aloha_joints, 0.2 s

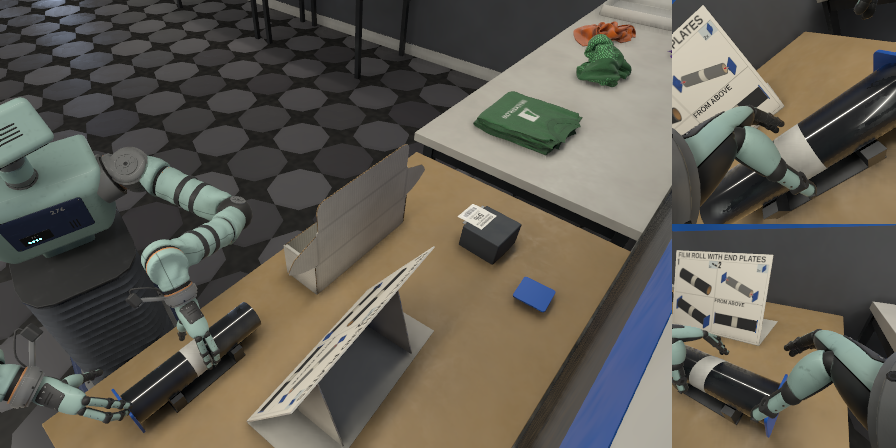R joints 94 41 -47 74 101 -66 66, 686 15 943, -17 64 -74, 97 25 -1, 81, tips 13 -10 103, 18 89 104, 4 90 105. L joints 78 53 -36 101 84 -112 108, 649 175 874, 3 -19 -98, -96 -29 2, 81, tips 12 9 103, 18 -89 104, 4 -89 105. Torso joints 106. Base. Camera 1224 150 1705, -60 40 -69, 57 82 -1
[1.364, 0.930, -0.635, 1.770, 1.472, -1.953, 1.882, 1.00, 0.012, 0.009, 0.103, 0.018, -0.089, 0.104, 0.004, -0.089, 0.105, 1.645, 0.715, -0.822, 1.299, 1.768, -1.144, 1.160, 1.00, 0.013, -0.010, 0.103, 0.018, 0.089, 0.104, 0.004, 0.090, 0.105, 0.106, 0.000, 0.000, 0.000]

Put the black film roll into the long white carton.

[1.360, 1.036, -0.581, 1.820, 1.579, -1.975, 1.861, 1.00, 0.013, 0.010, 0.104, 0.018, -0.088, 0.105, 0.004, -0.089, 0.106, 1.733, 0.643, -0.915, 1.293, 1.661, -1.199, 1.269, 1.00, 0.013, -0.010, 0.104, 0.018, 0.089, 0.104, 0.004, 0.090, 0.105, 0.106, 0.000, 0.000, 0.000]
